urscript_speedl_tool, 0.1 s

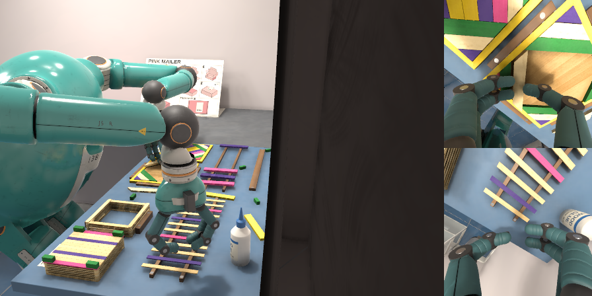R -69 402 555, 1 100 1, 88 -1 48, 20, tips 0 -19 129, 12 18 131, -12 18 131. L -211 452 1097, 0 100 0, 57 0 -82, 12, tips 0 16 130, 12 -13 131, -12 -13 131. Base. Camera 1272, 0 34 94, 100 0 0

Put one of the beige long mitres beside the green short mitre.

speedl(in_tool([0.000, 0.000, 0.000, 0.00, 0.00, 0.00]), a=5) # right
rq_move(215) # right
set_thumb([0.000, 0.000, 0.000]) # right
set_index([0.000, 0.000, 0.000]) # right
set_middle([0.000, 0.000, 0.000]) # right
speedl(in_tool([0.009, -0.005, 0.020, -0.02, 0.12, -0.01]), a=5) # left
rq_move(255) # left
set_thumb([0.000, 0.000, 0.000]) # left
set_index([0.000, 0.000, 0.000]) # left
set_middle([0.000, 0.000, 0.000]) # left
set_base([0.000, 0.000, 0.00])
